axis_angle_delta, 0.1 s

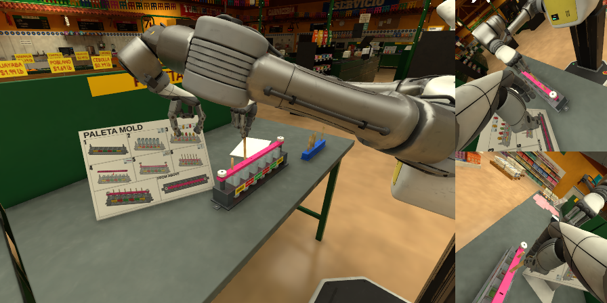R 569 159 1037, -1 7 -100, 0 100 7, 0, tips 17 43 134, 18 56 135, 7 48 68, -11 46 60. L 641 346 1086, 0 0 -100, 29 96 0, 41, tips 14 -22 134, 25 -79 136, 7 -80 135, -11 -43 71. Base. Camera 122 742 1328, 60 -67 -44, -75 -67 -1

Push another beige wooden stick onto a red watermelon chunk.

right position: 0.4 0.4 -0.6; rotation: 0.59 -0.73 -0.36 0.6; thumb: 0.1 0.9 -0.3; index: 0.1 -0.9 -0.4; middle: 0.0 0.0 0.0; ring: 0.0 -0.1 0.1
left position: 0.0 -0.1 0.0; gripper: 4.1; thumb: 0.0 0.0 0.0; index: 0.0 -0.1 0.0; middle: 0.0 0.0 0.0; ring: 0.0 0.0 0.0
base: 0.0 0.0 0.0
